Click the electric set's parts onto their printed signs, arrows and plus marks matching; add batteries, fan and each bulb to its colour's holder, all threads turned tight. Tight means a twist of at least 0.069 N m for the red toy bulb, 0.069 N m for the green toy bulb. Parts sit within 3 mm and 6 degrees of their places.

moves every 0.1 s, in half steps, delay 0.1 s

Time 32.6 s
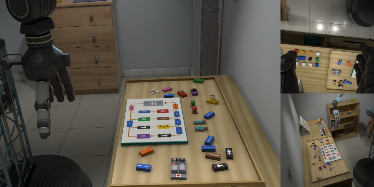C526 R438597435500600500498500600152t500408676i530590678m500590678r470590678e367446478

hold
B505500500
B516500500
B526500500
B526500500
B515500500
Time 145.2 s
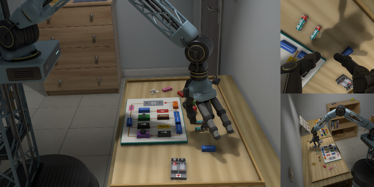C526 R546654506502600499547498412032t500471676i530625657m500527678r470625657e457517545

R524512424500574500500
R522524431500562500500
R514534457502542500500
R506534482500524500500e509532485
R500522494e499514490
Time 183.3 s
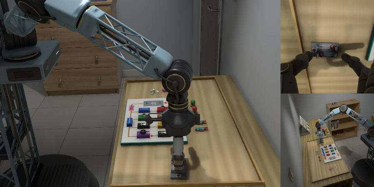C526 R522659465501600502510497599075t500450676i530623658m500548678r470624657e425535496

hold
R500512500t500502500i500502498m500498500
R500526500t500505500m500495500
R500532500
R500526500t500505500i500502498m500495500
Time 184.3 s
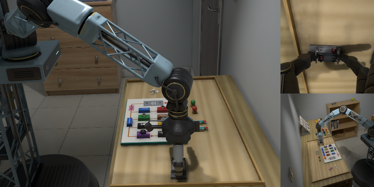C526 R522665465501600502510498599063t500456676i530622660m500542678r470624657e426538495

Rt500512498i500494505m500481496
Ri500493506r500492506
Rt500513498i500494504m500482497r500492506
R500496500i500495503r500492506
R499476502500496500500i500495503r500492505
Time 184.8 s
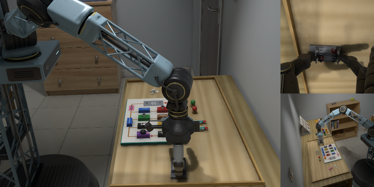C526 R522665465501600502510498599061t500456676i530612667m500540678r470615664e426538495

R498450509500490500500i500493505r500492505
R496430532500482500500i500492505r500492505
R492426558500472500500i500495503r500492505e473440515
R487440586500464502500i500501499r500492504e474440519
R483460605500460502500i500500499e479446522
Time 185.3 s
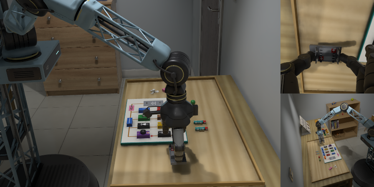C526 R522652472501600502496498600061t500456676i530602674m500540678r470603673e422529498

R484482616500456502500i500498501r500496502
R482492618500454500500i500496502r500497501
R482498616502452500500i500495502r500497501
R482500618502450501500
R484500617500448502500i500497501e504482516
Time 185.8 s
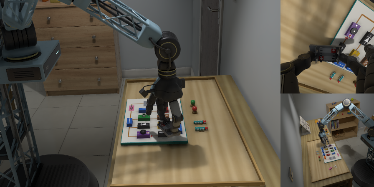C526 R517647502501600501457499590061t500456676i530600674m500540678r470595676e418516504

R485500619500448502500i500497501
R482498618502448501500
R482500618502450501500
R484500617502450500500e515492519
R484500617502450500500e519494520
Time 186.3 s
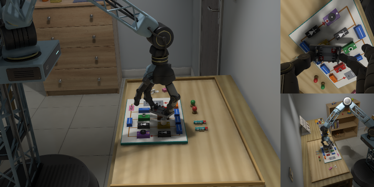C526 R511647533499600501420499559061t500456676i530595676m500540678r470594676e421510510

R482498616500454502500e524494523
R482500618500456502500e529496526
R484504616500460500500e534500529
R484510609502464500500e538502529
R487528588502470501500e543514522
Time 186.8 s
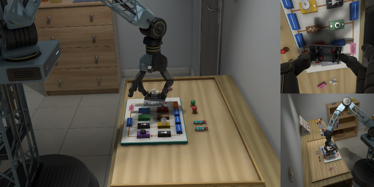C526 R507647565499600499402499520061t500456676i530595676m500540678r470594676e428509517

R491546562502478501500e545528513
R496550532502488500500e534530504
R498540509
R500522500500498500500
hold
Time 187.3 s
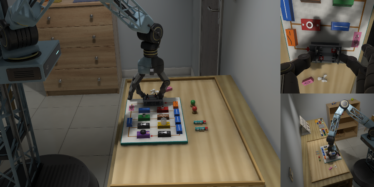C526 R504658579499600500400499503061t500456676i530595676m500540678r470594676e438514521

hold
hold
R500502500t500517496m500478495
R502506501t500518496m500477495
R502510501m500476495
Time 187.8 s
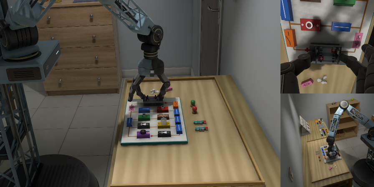C526 R505659579498600500400498503061t500456676i530595676m500540678r470594676e438515521

R502512500
R500512500
R500514500
R500516500
R500520500
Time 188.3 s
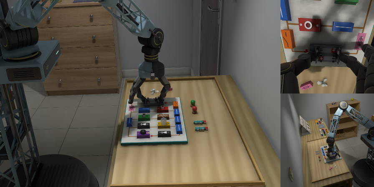C526 R505662579499600500400499503061t500456676i530595676m500540677r470594676e440517522

R498530500
R498538500
R498538500
Rt500515498m500477496
Rt500511499i500502499m500484499r500503499
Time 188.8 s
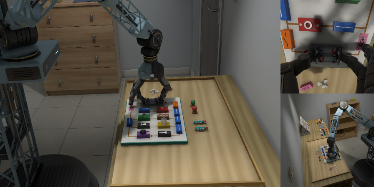C526 R505663579500600500400500503061t500457675i530595676m500541676r470594676e441516522

Rt500507500i500506497m500490500r500507497
R500532500t500505500i500509496m500492501r500509495
R500518500t500503501i500512494m500495502r500512493
R498502500t500499501i500518489m500500502r500516490
R498498500t500496501i500518488m500503502r500516489e498506492
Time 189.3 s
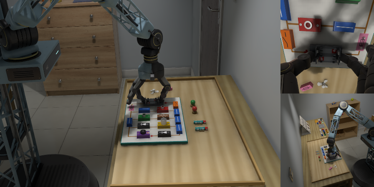C526 R505663579500600500400500503063t500456675i530610669m500542677r470609669e440516522

R500498500i500515489m500503501r500513490
R500498500t500496501m500503501r500510493
R500496500t500496501
R500490500i500502498m500501500r500503497
R500482498r500501499
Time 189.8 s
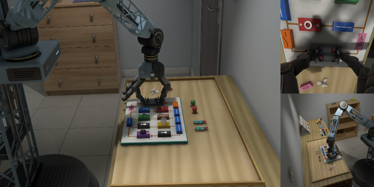C526 R505662579499600500400499503069t500452676i530623659m500545678r470624658e440517521

R500480500t500500499
R500482502t500501500i500503497
R500486500
R500488500
R500492500
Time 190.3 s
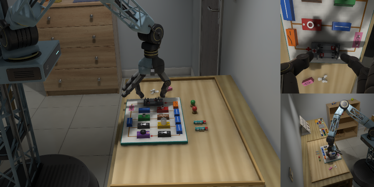C526 R505657579498600500400498503070t500452676i530622659m500545678r470625657e438514522

hold
hold
hold
R505486511500508500500t500504500i500502498m500496500
R513474528500518500500t500507500m500493500
R528476555500536498500t500510500m500490500
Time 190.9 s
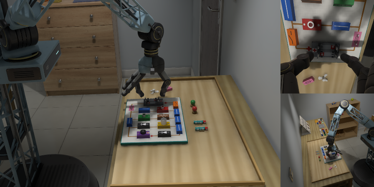C526 R506654580498600500400498507066t500454676i530622660m500544678r470625657e438512524

R540490577500552498500t500511500i500503497m500489500
R548498591500566500500t500512500m500488500e556496575
R549500597500574498500t500503499i500503497m500496499r500499501e558498582
R549502595500574498500t500507498i500501499m500491498r500496504
R548508591500570498500t500503500i500504496m500498500r500500501
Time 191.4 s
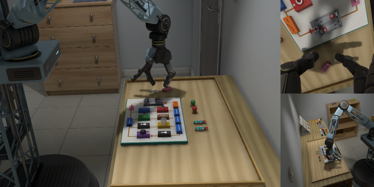C526 R515652600499600501415499553040t500467676i530621661m500530678r470625657e449510540

R540522575500558498500t500502500i500504496m500498500
R529536557500542498500t500506499i500502498m500492498r500498501
R516540531500526498500t500502500i500505496m500500501r500501499
R505536511500514498500t500504499i500504496m500496499r500501499
R500520502t500499501i500505496m500503502
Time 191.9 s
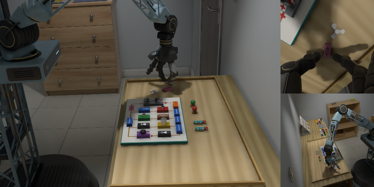C526 R524659618500600500449500586028t500472675i530619662m500524677r470620661e460514558

R500506498i500505496r500505496
Ri500503497m500503501
Ri500503497r500503497
R500502500t500502500m500497500
R500514500t500505500m500494500
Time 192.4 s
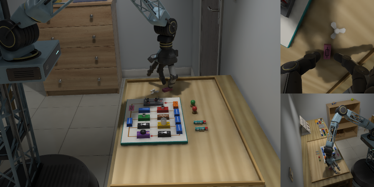C526 R525661618501600500451501587032t500471676i530623658m500527678r470625657e461515559

R498526500t500505500
R498530500t500505500m500494500
R500524500t500505500m500494500
R500514500t500505500m500494500
R500504500500502500500t500501500m500498500
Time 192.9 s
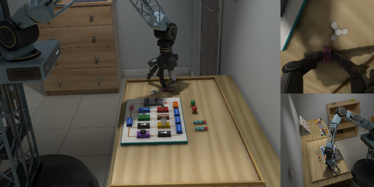C526 R524667618501600500451501587019t500477676i530624657m500519679r470625657e464518560

Rt500504498i500498502m500493497r500498502
Rt500509496i500493506m500486494r500493506
R500500498t500512495m500482492r500493506
R500494498500498500500t500511496i500492506r500492506e497502488
R497472497500494500500t500511496i500492506r500492506
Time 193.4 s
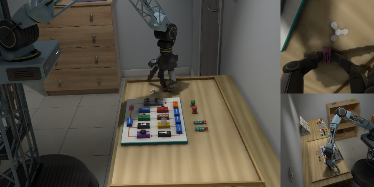C526 R524668618501600500451501587015t500478675i530619662m500517678r470620661e464518560

R489450488500488500500i500492506r500492506
R466438463500474500500i500492505r500492505
R441446437500460500500i500492505r500492505
R423466416500450502500i500492505r500492505
R415486410500444502500i500492505r500492505
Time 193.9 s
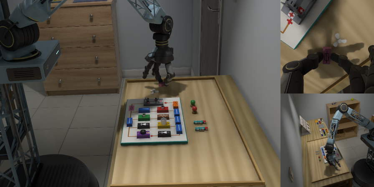C526 R518656610501600500436501577015t500478675i530607670m500517678r470607670e454509552

R412498407500440502500i500493504r500492504e426480413
R410500405500440502500e425486414
R412500407500442502500e420486421
R415502410500446500500i500498501r500497501e420488429
R424510418500454500500
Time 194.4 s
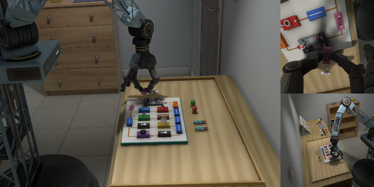C526 R493654583501600500404501527015t500478675i530599675m500517678r470597675e430502526

R437520431499464502500
R461532458499478502500
R481536482500488502500
R495524495
R500508498
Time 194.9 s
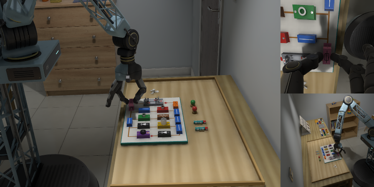C526 R481660570501600501400501503015t500478675i530598676m500517678r470595676e424504519

hold
hold
R502502500
R500504500
R500508500
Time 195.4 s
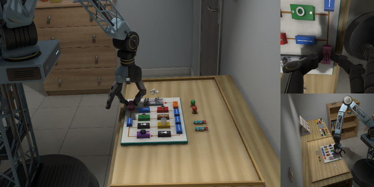C526 R481662570501600500400500503015t500478675i530598676m500517678r470595676e425505519

R500508500
R500510500
R500512500
hold
hold
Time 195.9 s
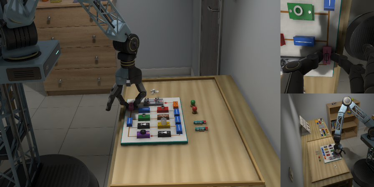C526 R481664570500600501400500503015t500479675i530598676m500517678r470595676e427506519

hold
R500500500t500508497m500487495
Rt500503499m500495498
Rt500499500m500501500
R500498500
Rt500499500
R500496500t500499500m500501500
R500486500499500502500t500497500m500502500
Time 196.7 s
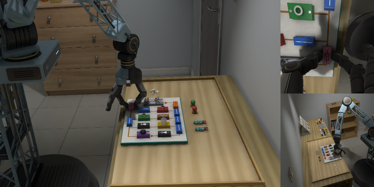C526 R481664570500600500400500503019t500477675i530598676m500519678r470595676e426506519

R498474500500500506500t500493500i500509495m500508500r500510495
R486476502500500508500i500516491r500519489e483496492
R471484501500500508500t500497500i500516490m500505500r500520488
R468496502500502506500i500513491r500518488
R474504503501500504500r500511492
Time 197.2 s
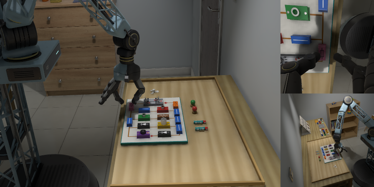C526 R477659570495600500400495503032t500471676i530613667m500527678r470614665e423504518

R484516502i500507495r500507494
R494524500i500505496r500503497
R498530500i500505496r500505496
R496540501t500499502i500505496
R494538501t500497503i500505496r500503497
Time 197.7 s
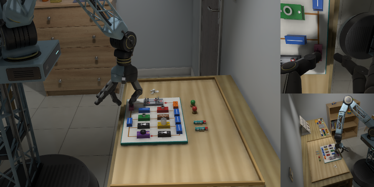C526 R475661570497600500400497503029t500474673i530621661m500527678r470623659e423504518

hold
Rt500494505
Rt500493506i500502498
R490530501t500493505i500502498m500498500
R490510501t500498504m500497500
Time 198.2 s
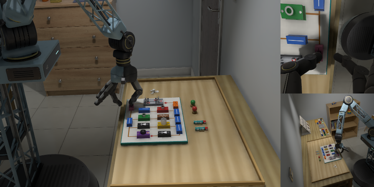C526 R476661570499600500400499503028t500475673i530623659m500527678r470624657e423503519

R494486500501502512500t500500503m500497500
R509472496501506510500t500498501m500499500e489502488
R528464489501514506500t500503499i500501499m500494498r500498502e489498490
R557476473500528502500t500502500i500503497m500499500r500501500e502506491
R583490460500540500500e516518492
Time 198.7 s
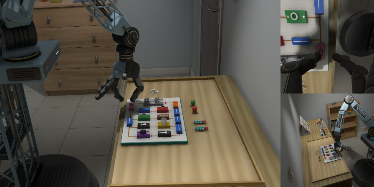C526 R479655568494600501401494511025t500473676i530622660m500522677r470624658e420502518

R598498455500550498500e528526495
R604498453499558496500i500504496e533524502
R604498453497564497500e539524507
R605500451497566497500
R605500451497568497500
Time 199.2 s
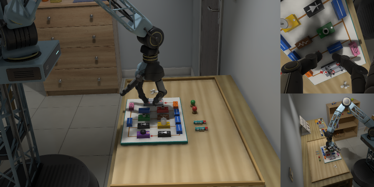C526 R505654557496600503419495559024t500475676i530622659m500523678r470624658e427508517

R606500453497568497500
R606500453495566497500
R604500453495564497500
R604500453495560497500
R598502455495556497500e552544518
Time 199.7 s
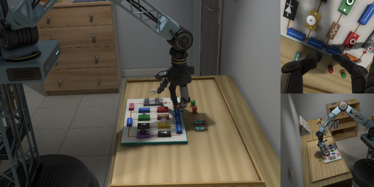C526 R534654544499600502469498595024t500475676i530622659m500523678r470624658e441516523

R587512459495544497500
R568524468497532497500
R541532481498520499500
R516534492498512499500
R504522499
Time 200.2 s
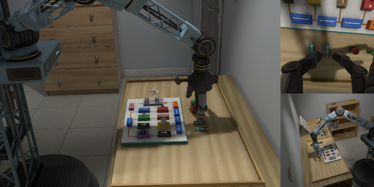C526 R552659536500600501501499600024t500475676i530622659m500523678r470624658e453529526

hold
hold
hold
R500516500t500504500i500503497m500497500
R498530500t500505500m500495500
